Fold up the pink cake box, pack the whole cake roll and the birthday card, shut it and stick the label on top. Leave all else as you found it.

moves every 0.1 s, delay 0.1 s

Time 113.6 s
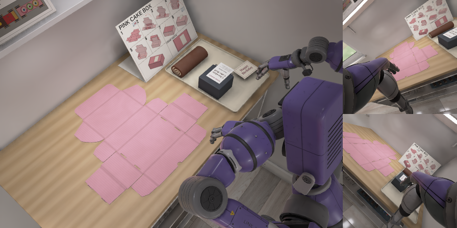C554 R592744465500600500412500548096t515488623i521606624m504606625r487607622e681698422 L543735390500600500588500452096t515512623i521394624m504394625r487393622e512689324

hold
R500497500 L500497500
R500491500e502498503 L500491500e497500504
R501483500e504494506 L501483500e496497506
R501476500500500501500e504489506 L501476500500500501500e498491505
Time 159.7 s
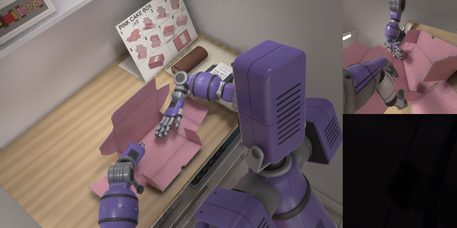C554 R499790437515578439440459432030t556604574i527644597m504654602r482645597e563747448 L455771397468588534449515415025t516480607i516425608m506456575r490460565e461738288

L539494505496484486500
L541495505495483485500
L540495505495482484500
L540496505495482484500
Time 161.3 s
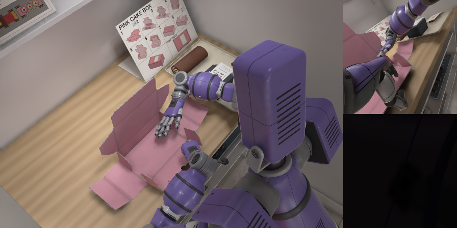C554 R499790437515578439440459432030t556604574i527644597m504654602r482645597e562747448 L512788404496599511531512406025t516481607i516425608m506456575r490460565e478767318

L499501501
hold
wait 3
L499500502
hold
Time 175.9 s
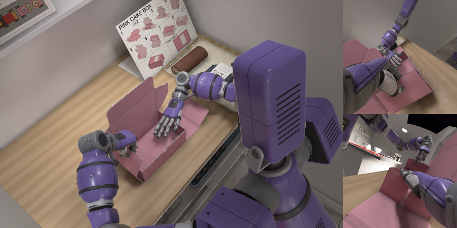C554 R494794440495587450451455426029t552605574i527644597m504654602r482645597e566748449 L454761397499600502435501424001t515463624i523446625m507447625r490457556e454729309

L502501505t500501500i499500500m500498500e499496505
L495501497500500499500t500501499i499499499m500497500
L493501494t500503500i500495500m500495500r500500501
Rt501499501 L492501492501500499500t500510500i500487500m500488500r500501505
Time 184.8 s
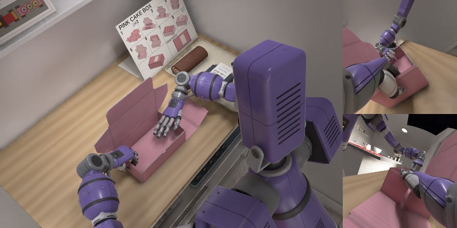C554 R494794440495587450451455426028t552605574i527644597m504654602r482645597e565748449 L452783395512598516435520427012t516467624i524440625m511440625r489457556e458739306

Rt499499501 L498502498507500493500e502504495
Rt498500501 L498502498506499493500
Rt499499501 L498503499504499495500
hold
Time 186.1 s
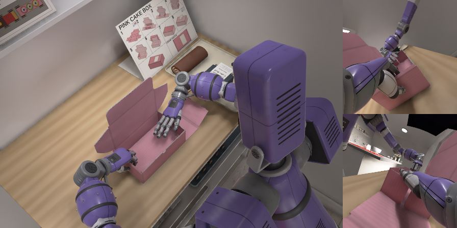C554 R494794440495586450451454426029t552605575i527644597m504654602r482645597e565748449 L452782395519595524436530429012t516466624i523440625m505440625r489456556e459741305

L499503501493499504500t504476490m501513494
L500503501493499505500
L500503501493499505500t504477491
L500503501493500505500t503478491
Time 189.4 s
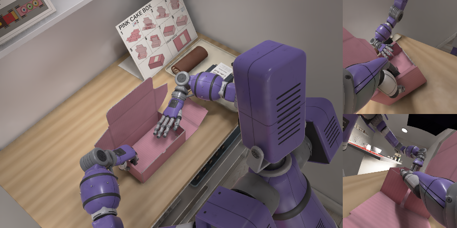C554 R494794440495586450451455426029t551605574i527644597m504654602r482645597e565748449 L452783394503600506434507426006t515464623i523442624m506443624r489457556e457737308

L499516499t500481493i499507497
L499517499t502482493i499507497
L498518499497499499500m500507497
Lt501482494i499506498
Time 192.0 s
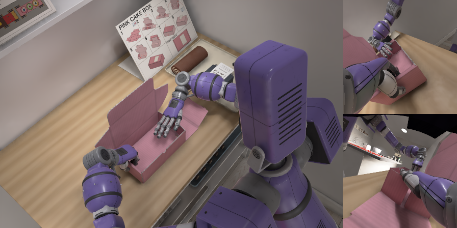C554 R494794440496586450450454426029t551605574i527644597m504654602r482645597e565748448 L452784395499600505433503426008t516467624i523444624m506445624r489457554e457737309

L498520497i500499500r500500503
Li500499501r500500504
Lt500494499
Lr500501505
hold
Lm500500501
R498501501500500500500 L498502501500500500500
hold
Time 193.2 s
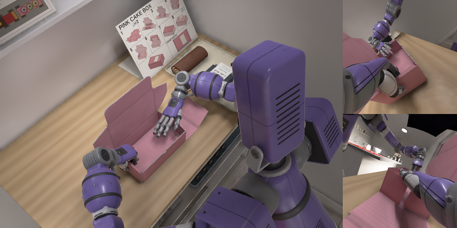C554 R494793441495586450451454426030t553604574i527644597m504654602r482645597e565748449 L451784395497600506433503426009t516466625i523442625m506443625r489458557e457737308

R500504499499500499500 L500506501499500498500t500494498m500502499
R502508498499500498500 L501514499497499496500
R504512497498501497500 L502523497496499494500
L501524496496499495500
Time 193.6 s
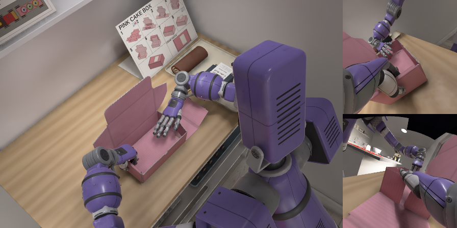C554 R494793440496586449450454426030t553604575i527644597m504654602r482645597e565748448 L451784395499600506434504425009t516467625i523443625m506444625r489457555e457737308

hold
R501511499t501500500 L500523495
hold
Rt500501500
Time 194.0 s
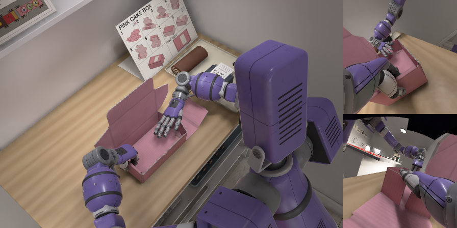C554 R494794440496586449450454427029t553604574i527644597m504654602r482645597e565748448 L452784396500600505434504425010t515469625i523443625m506445624r489458554e457737309

Rt499500500
R500510498t498500500
R500509499
R501508499t497501500
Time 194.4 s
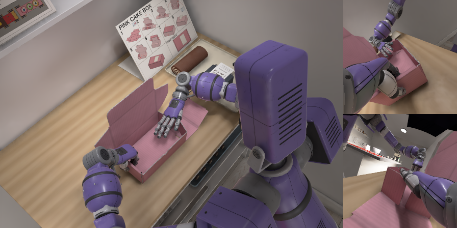C554 R494794440496586449450454427028t552605574i527644597m504654602r482645597e565748448 L452784396500600505434504425010t515469625i523443625m506445624r489458554e457737309

R502507498497500495500t499501500
R502505497496500492500
R503503497495500489500t499500501
R504502497494500488500t504498501
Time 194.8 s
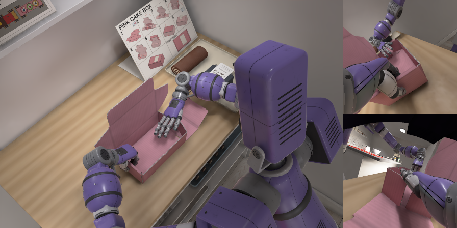C554 R495793440499585448448455427028t550606574i527644597m504654602r482645597e565748448 L452784396500600505434504425010t515469625i523443625m506445624r489458554e457737309

R504502497493500488500
R503503498494500489500t505498500
R502504499496500492500
R502506499
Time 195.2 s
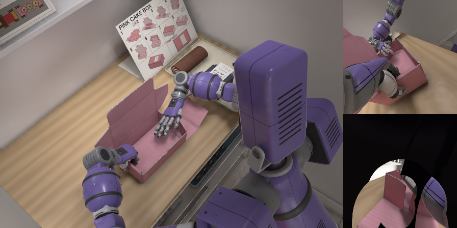C554 R497791439509581442443457430029t554604575i527644597m504654602r482645597e562747448 L452784396500600505434504425010t515469625i523443625m506445624r489458554e457737309

R501507499498501496500t501500500
hold
hold
Lt501488497i500502499m500501499r501501506
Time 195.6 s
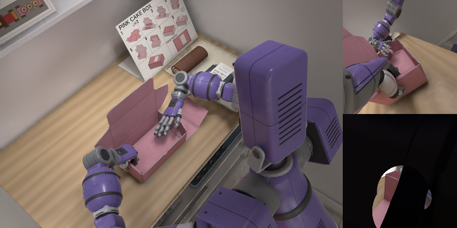C554 R497791438511580441441457431030t556604574i527644597m504654602r482645597e562747448 L452784396500600505434504425010t515469625i523443625m506445624r489458554e457737309

Lt502477492i499507497m499506497
Lt504465484i498513494m499512493r500500505
L500521496t505461481i497513494m499514493r500500504
L499519496m499513493r500500503
L499516496r500500503
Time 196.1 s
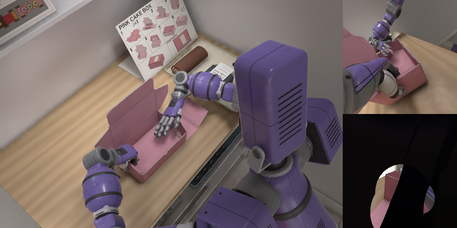C554 R497791438511580441441457431030t556604574i527644597m504654602r482645597e562747448 L452784396499600505434503425006t515468624i523447623m507447623r490457554e457737309

L499513496497500495500
L499510497r500500502
L499509497498499495500
L499507497499499495500
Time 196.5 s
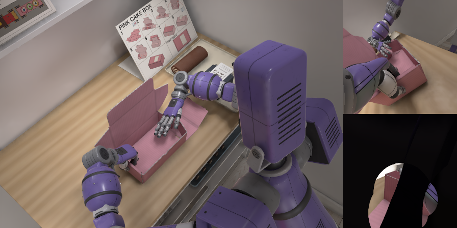C554 R497791439511580441442457431030t556604574i527644597m504654602r482645597e562747448 L452784395500600503433503426005t515467624i522447623m507447623r490457554e457737310

L498507497501499494500
L498507497502498493500
L498507497501498494500
L498507497501498494500
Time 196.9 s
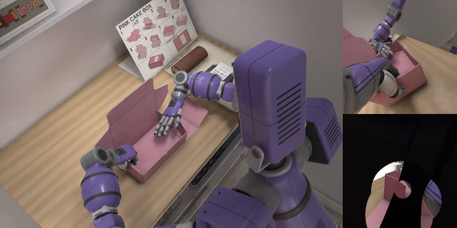C554 R497791439510580442442457431030t556604574i527644597m504654602r482645597e562747448 L452784395503600506433506426004t515467624i521448623m507449623r490456555e457738309

hold
Lt505461481m498510494
hold
hold
L498508498498499497500t505466485i500507497m499508496
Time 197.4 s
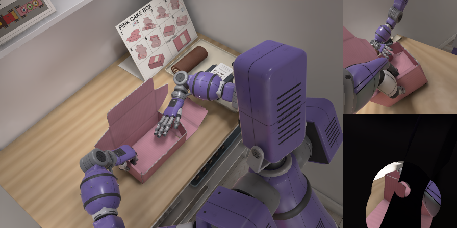C554 R497791439510580442442457431030t556604574i527644597m504654602r482645597e562747448 L452784395505600508433509426004t515468624i521449623m507449623r490456556e458738309

L499510498497499498500t504469487i500505498m499506497
L499512498496498499500t504472488i500504498m499505497
L499514498494498500500t503473489m498504497
L500516498494498500500t503475490
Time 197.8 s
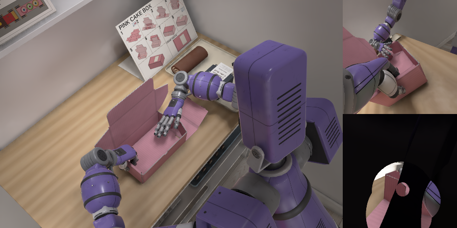C554 R497791439510580442442457431030t556604574i527644597m504654602r482645597e562747448 L452784395502600506433506426004t515467624i522448623m507448623r490456555e457738309

L500517498494498500500t503476492i500504499
L500518498495499499500t502477492i500503499m500504498
hold
hold
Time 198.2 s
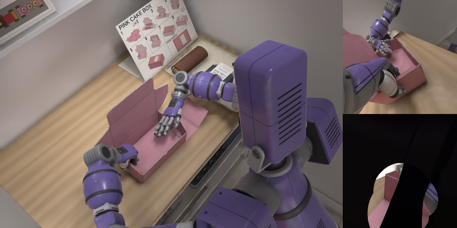C554 R497791438510580441441457431030t556604574i527644597m504654602r482645597e562747448 L452784395498600500433499426004t515467625i523448623m505448622r490457553e457737311

L500516497t502479492i499502499m500503499
L500515497498499496500t502480493
R500508500499500498500 L499512497m500502499
R499509500500500501500 L499510497499499496500t502481494i500501500
R498511501502500504500 L499508498500499496500m500502499
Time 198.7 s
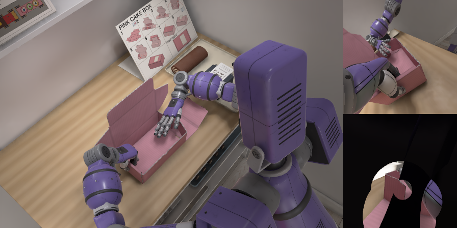C554 R497791439509581442442457430030t556604574i527644597m504654602r482645597e562747448 L452784395498600500433499426005t515467624i522447623m506448623r490457553e457737311

R497512501503500506500 L499506498500499496500t502482494
R497511501502500505500 L500506498
R498510501501500503500 L500505498499499496500
R498510501501500502500 Lt502483494
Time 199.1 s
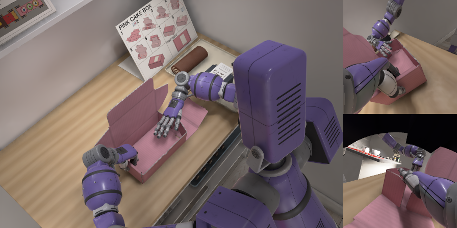C554 R495793440500585447448455428030t556604574i527644597m504654602r482645597e564748448 L452784395500600501433501425005t515467624i523447624m506447623r490457554e457737310

R498509501500500500500
R497509500499500500500
R497509500499500499500
R497509501499500499500
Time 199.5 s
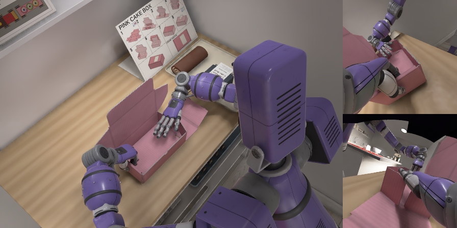C554 R494794440495586449451454426030t556604574i527644597m504654602r482645597e565749448 L452784395501600501433501425005t514467624i523446624m506447623r490456555e457737310

R498509501499500499500 Lt503484495
R499508500499501498500
hold
R500508500498500497500
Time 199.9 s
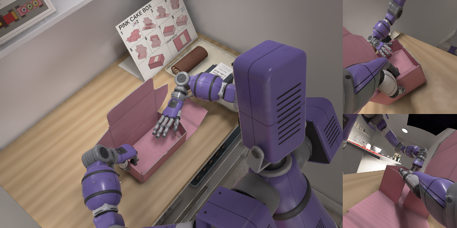C554 R493794441493587451451454426030t556604574i527644597m504654602r482645597e565749448 L452784395501600501433501425005t514467624i523446624m506447623r490456555e457737310

hold
R501508499t499500500
R501508499
hold
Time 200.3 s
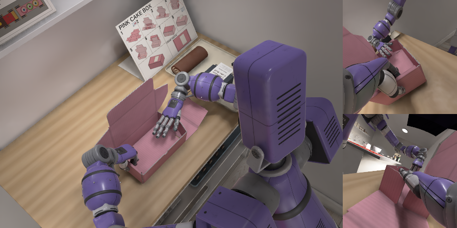C554 R493794441493587451451454426029t555604574i527644597m504654602r482645597e564749448 L452784395501600501434501425005t514467624i523446624m506447623r490457555e457737310

hold
R502507499497500494500t501500500
R503505498496500491500
R504504497494500488500
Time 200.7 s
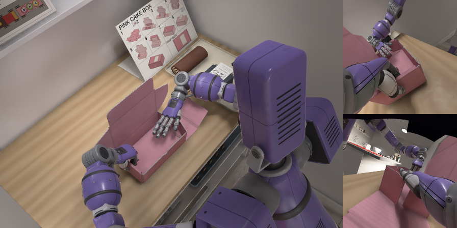C554 R493794440495586450451454426029t555604574i527644597m504654602r482645597e564748448 L452784395501600501434501425005t514467624i523446624m506447623r490456555e457737310

R505502497492500486500
R506502497492500485500
R506502498493499486500 Li499503499
R507504500495497489500
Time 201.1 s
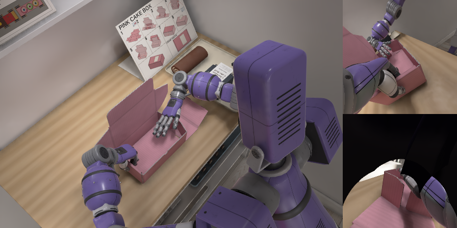C554 R495792439507582444444456429029t555604574i527644597m504654602r482645597e561747447 L452784395501600501434501425005t514467624i523446624m506447623r490456555e457737310

R508506501496495492500
R509507502497494494500
R509507502498493495500
R509507502498493496500 Lt504484495
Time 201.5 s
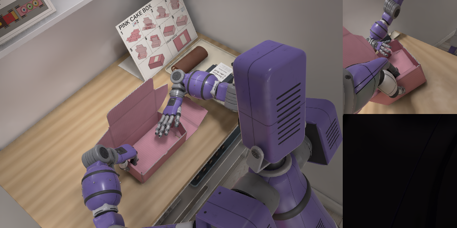C554 R498791441515581443448457426029t555604574i527644597m504654602r482645597e555744446 L452784395501600501433501425005t515467624i522447624m506447623r490457555e457737310

R509507501498494496500
R508507499498496496500
R507507498 Lt503484495
Rr501500501
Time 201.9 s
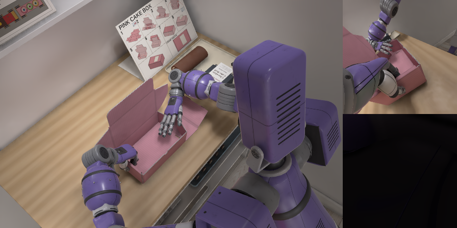C554 R500791442519580444453457423029t555604574i527644597m504654602r482645597e547740442 L452784395501600501433501425005t515467625i522447624m506447623r490457555e457737310

hold
hold
R503506498r500499501
R503506498500500498500
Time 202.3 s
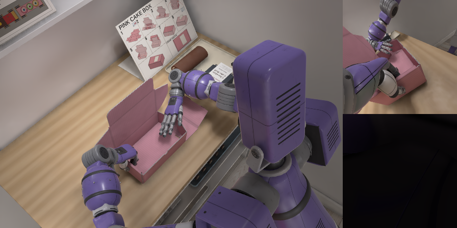C554 R500791442520580443453457423029t555604574i527644597m504654602r483646597e547740442 L452784395501600501433501425005t515467625i522447624m506447623r490457555e457737310

R504507499500500500500r499499501 Lt503485495
R505508500500500501500
R503509500501500502500r499501498 Li500502499
R501509499502500503500
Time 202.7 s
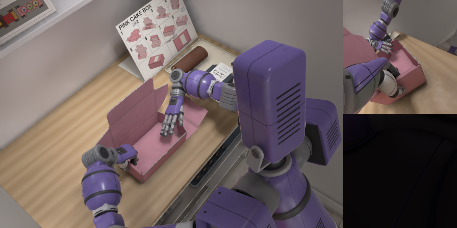C554 R500792442517581444455456422029t555604574i527644597m504654602r483643600e550742444 L452784395501600501433501425005t515467625i522447624m506447623r490457555e457737310

R501510499502500505500r499502497
R500510500501500505500 L500505499
R499510500501500505500r499503495
R498510499501500504500r500503495 L500504499
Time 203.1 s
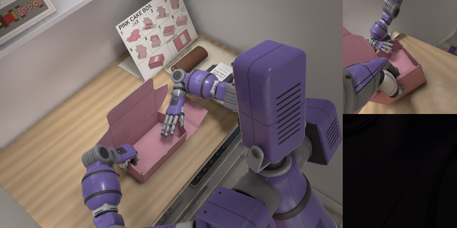C554 R499793443509584447460454421029t556605573i527644597m504654602r482642601e554744446 L452784395501600501434501425005t515467624i523446624m506447623r490457555e457737310

R498510500501501502500t500499502r500503494
R497510500501501501500r500504493
R497510499502500501500r500504492
R497510499502500501500t500498504r499503493
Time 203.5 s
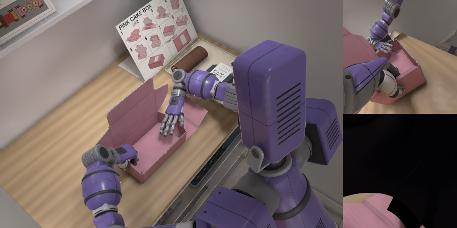C554 R498794444504585448462453420028t557605571i527644597m504654602r482646595e554744445 L452784395501600501434501425005t515467624i523446624m506447623r490456555e457737310

R497510499502500501500r500501497
R497510500r499500500
R498510499501500500500t498498505r500500502
Rt499497505r500499503
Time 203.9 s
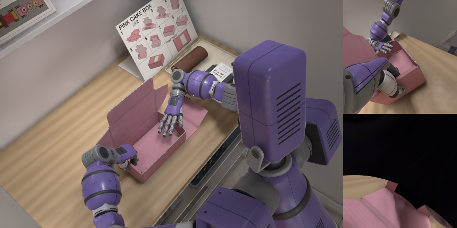C554 R496794444502586449464453420028t557605571i527644597m504654602r482648591e552743445 L452784395501600501434501425005t515467624i523446624m506447623r490456555e457737310

Rt499497506r500498503 Lt504486496
Rt499497506r500498503
Rt499497507r500499503
Rt498496507r500499503
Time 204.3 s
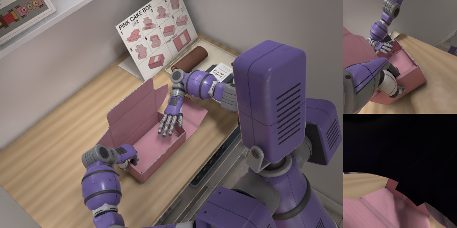C554 R496794444501586449464452420028t556605571i527644597m504654602r482647594e552743444 L452784395501600501434501425005t515467625i523446624m506447623r490456555e457737310

Rt499496507
Rt499496507r500498502
Rt500495508r500498502
L500505499t504481493i499505498m499506497
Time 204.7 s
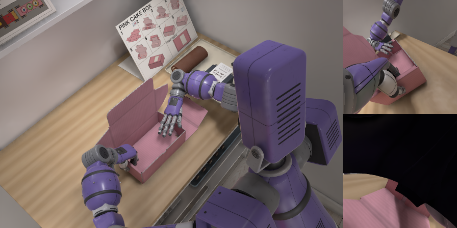C554 R496794444501586448464452420028t554605573i527644597m504654602r482645597e552743444 L452784395501600501434502425005t515467625i523446624m506447623r490456555e457737310

L500506499499499499500t504479492i499506497
Rt501494507r500499502 L500508499t504477492i499507497m499508496
Rt502494507 L500511499497499500500e500499502
Rt502495507r500499501 L500514499i499506498
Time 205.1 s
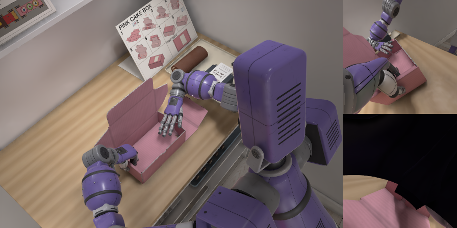C554 R496794443501585448464452420029t553604574i527644597m504654602r482645598e551743444 L452784395500600501434501425004t515467625i523447623m505447623r490457554e457737310

R500511500t501495506 L500516499497500500500
Rr500500499 L500517499497500499500t502477492i499505499m501506498
Rt502495506r500501499 L500518499t502477491i499505498
Rt506494506
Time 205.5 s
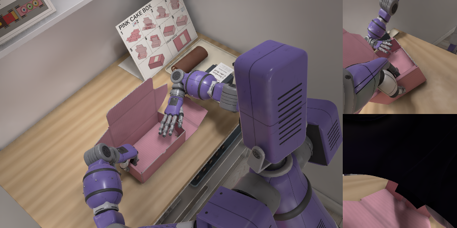C554 R496794443502585448463452420030t553604575i527644597m504654602r483644598e550742443 L452784395498600499434498425004t515467625i523447624m506448623r490457554e457736311

Rt508494506
Rt505495506
hold
Rt499497506
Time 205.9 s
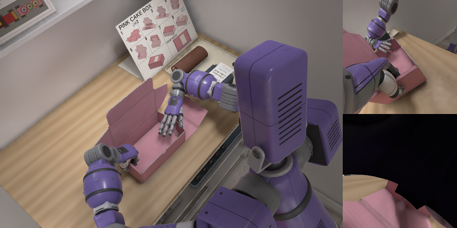C554 R496794443502585448463452420030t557603574i527644597m504654602r482645598e550742443 L452785395497600499434497425004t515467624i522448623m507448623r490457553e457736311

Rt500496506r499500500
Rt500495507
Rt501495506
Rt502494507
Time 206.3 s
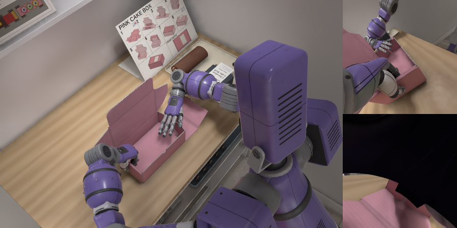C554 R496794443502585448464452420029t555604574i527644597m504654602r482645597e550742443 L452785395497600499434497425004t515467624i522448623m507448623r490457553e457736311

Rt503495506
Rt505494506r501500500
hold
Rt503495506
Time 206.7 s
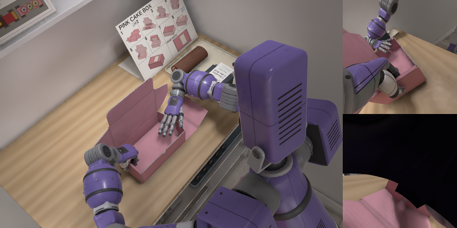C554 R496794443502585448463452420031t557603575i527644597m504654602r482645597e550742444 L452785395497600499434497425004t515467624i522448623m507448623r490457553e457736311

Rt500496506
Rt497497506
R499511499t500496505 L500516498497500498500
R497511498t500496505 L500516499497502499500t502478493i499504499m499505498
